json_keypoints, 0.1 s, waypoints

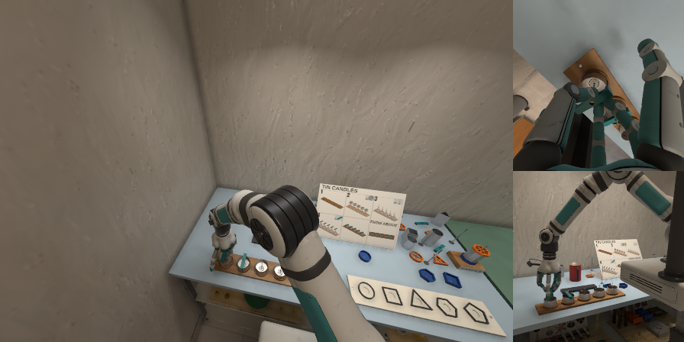R 419 431 931, -1 3 -100, 0 -100 -3, 12, tips 0 -14 146, 89 -29 145, 8 12 146, -8 12 146, -90 -29 144. Base. Camera 28 207 1709, 79 15 -59, 19 -98 0
{"arm": {"points": [420.3, 427.7, 1050.5, 419.0, 446.8, 931.0, 419.0, 414.6, 930.2], "thumb": [0.0, -14.1, 145.6], "index": [89.1, -29.0, 144.9], "middle": [8.3, 11.6, 145.7], "ring": [-8.1, 11.6, 145.9], "little": [-89.7, -29.5, 144.5]}, "base": [0.0, 0.0, 0.000]}

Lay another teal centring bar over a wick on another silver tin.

{"arm": {"points": [419.1, 428.2, 1036.5, 418.6, 441.4, 916.8, 418.5, 421.4, 916.2], "thumb": [0.0, -6.9, 141.5], "index": [89.5, -29.2, 145.0], "middle": [6.0, 5.8, 142.7], "ring": [-5.8, 5.8, 142.9], "little": [-89.6, -29.5, 144.5]}, "base": [0.0, 0.5, 0.000]}
